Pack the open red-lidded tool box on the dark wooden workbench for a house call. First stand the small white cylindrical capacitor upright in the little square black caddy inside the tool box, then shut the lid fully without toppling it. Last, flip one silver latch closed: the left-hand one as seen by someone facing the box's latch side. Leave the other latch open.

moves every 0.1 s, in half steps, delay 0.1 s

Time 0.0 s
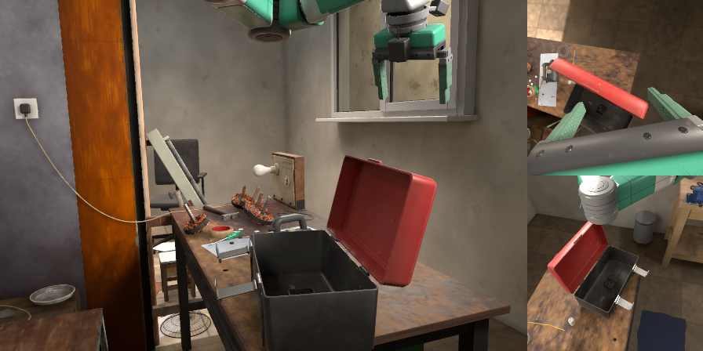C507 R570489447521591536570512430110e505438494

hold
B500505500
B500517500
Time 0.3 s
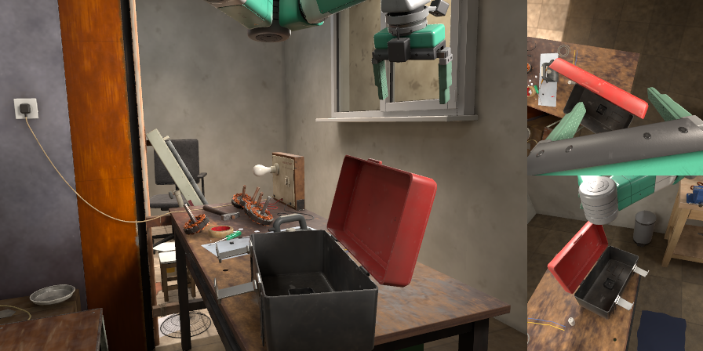C507 R570489447521591536571512430110e504438493

B500532500
B500545500
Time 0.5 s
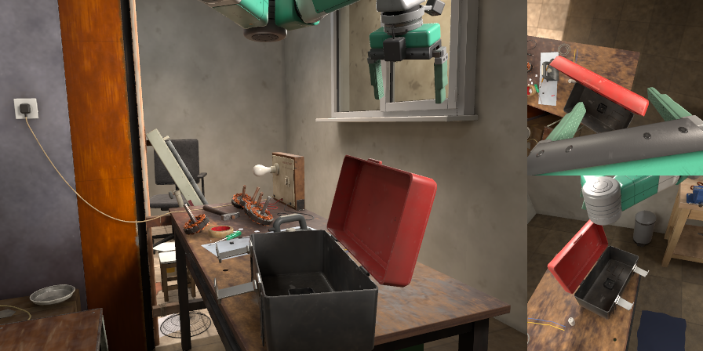C507 R567489446521591536571512430110e502438493

B500554500
B500556500
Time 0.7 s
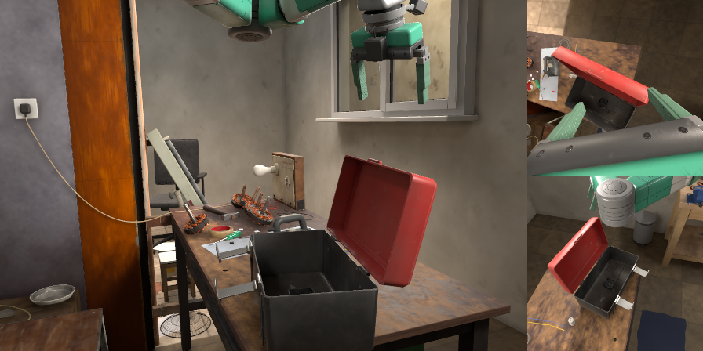C507 R554489441521591536571512430110e488438488

B501552501
B501541501
